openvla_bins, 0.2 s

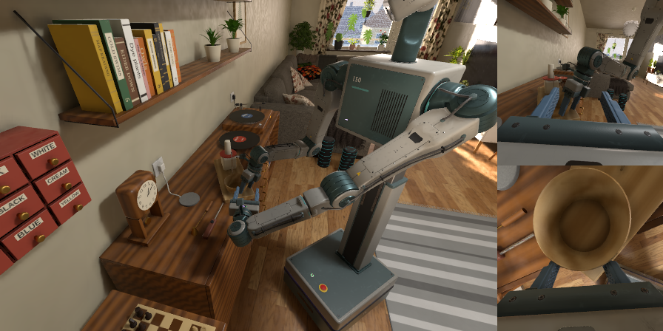R -16 117 1203, -32 80 51, 56 -27 78, 70. L -5 105 963, 12 -61 78, 99 7 -9, 70. Camera 817, -1 -84 -55

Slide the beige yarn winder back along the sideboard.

111 125 132 129 129 131 163 128 128 128 128 128 128 162
